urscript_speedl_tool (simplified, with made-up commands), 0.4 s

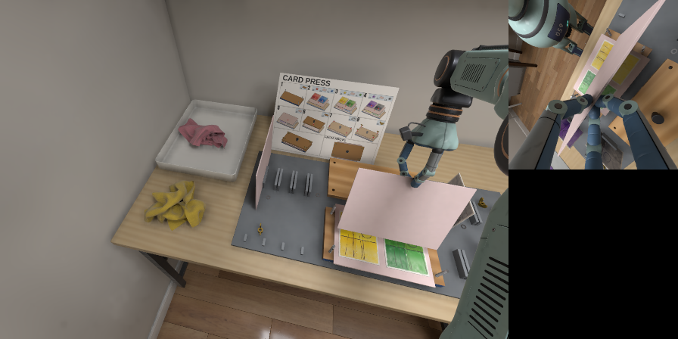R 394 475 336, -13 87 -48, 21 50 84, 0, tips 0 -9 147, 7 5 145, -5 5 146. Base. Camera 738, 0 79 61, 100 0 0

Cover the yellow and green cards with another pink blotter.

speedl(in_tool([-0.013, -0.002, 0.002, 0.01, -0.01, -0.01]), a=5)
rq_move(255)
set_thumb([0.000, 0.000, 0.000])
set_index([0.000, 0.000, 0.000])
set_middle([0.000, 0.000, 0.000])
set_base([0.000, 0.000, 0.000])
